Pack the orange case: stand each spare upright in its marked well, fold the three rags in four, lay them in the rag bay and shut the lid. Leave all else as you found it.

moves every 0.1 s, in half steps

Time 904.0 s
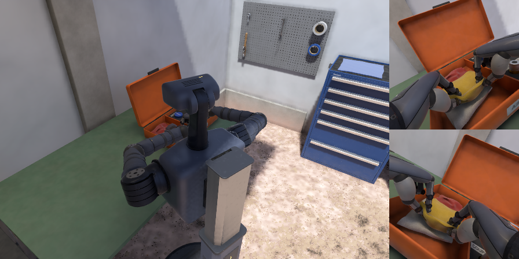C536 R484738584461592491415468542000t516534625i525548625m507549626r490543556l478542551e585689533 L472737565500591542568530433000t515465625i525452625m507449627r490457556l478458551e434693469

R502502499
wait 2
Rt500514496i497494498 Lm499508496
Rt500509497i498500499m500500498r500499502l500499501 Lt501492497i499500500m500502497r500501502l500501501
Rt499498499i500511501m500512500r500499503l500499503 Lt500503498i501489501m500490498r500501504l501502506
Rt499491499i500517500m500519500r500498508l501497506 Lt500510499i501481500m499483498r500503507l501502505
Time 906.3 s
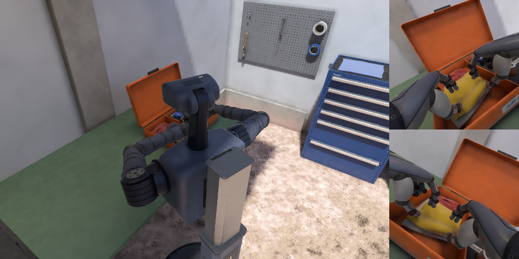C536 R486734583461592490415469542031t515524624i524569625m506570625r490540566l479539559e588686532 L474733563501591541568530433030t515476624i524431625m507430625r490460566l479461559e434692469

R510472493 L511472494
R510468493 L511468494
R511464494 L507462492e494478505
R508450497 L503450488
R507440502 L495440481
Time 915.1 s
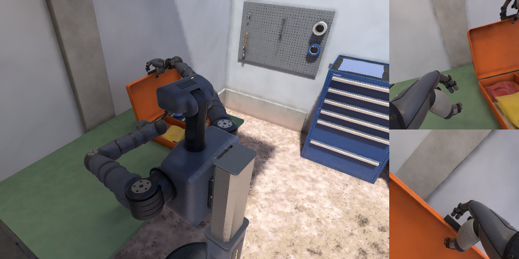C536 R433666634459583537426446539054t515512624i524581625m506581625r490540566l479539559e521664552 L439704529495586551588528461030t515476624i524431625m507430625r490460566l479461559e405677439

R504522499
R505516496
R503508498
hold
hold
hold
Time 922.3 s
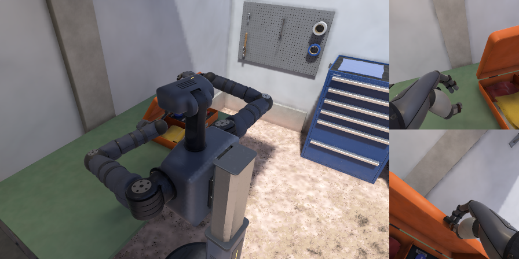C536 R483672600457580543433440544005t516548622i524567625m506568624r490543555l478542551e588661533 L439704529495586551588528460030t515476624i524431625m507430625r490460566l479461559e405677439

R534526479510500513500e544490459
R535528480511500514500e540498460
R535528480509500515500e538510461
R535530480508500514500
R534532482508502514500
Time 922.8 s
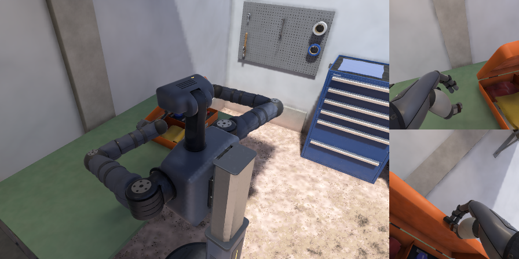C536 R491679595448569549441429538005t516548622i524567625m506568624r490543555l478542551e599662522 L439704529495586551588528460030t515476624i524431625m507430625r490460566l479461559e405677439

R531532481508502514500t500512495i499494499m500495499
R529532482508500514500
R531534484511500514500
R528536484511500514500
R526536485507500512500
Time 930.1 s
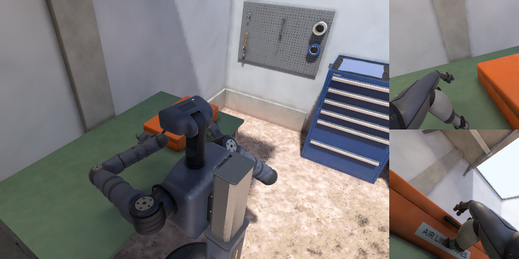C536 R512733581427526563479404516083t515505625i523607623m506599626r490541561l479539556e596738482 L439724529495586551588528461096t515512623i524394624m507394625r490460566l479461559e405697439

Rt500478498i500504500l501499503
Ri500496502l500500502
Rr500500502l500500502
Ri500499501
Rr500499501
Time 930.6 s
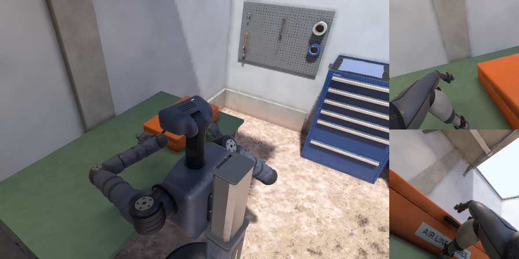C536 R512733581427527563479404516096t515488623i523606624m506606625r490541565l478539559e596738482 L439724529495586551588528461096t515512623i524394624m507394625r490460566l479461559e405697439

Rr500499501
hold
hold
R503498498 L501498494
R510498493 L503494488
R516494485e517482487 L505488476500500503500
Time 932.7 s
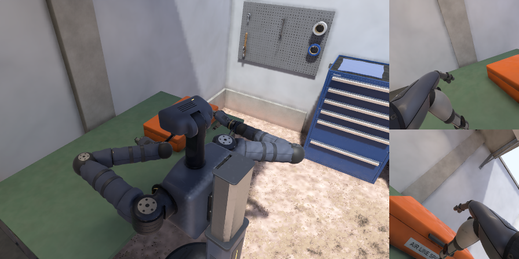C536 R523710566440557557450418529096t515488623i523604625m506606625r490540566l478539560e616694474 L444707496485585551581539457096t515512623i524394624m507394625r490460566l479461559e398674431

L503494488498500501500e503478498
R502496499
R500498500500500500500
hold
hold
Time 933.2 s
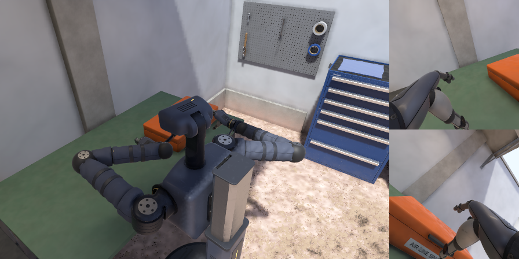C536 R523709566441557557449419529096t515488623i523604625m506606625r490540566l478539560e616692474 L444707495485585550581540457096t515512623i524394624m507394625r490460566l479461559e398671431

hold
hold
hold
hold
R500500500
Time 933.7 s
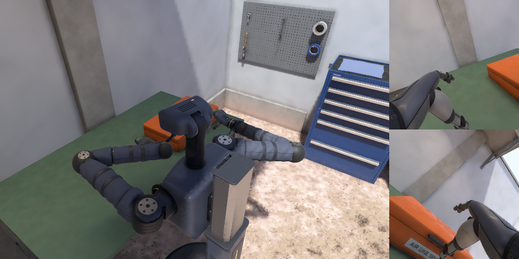C536 R523709566441557557449419529096t515488623i523604625m506606625r490540566l478539560e616692474 L444707495485585550581540457096t515512623i524394624m507394625r490460566l479461559e398671431

hold
hold
hold
hold
hold
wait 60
done
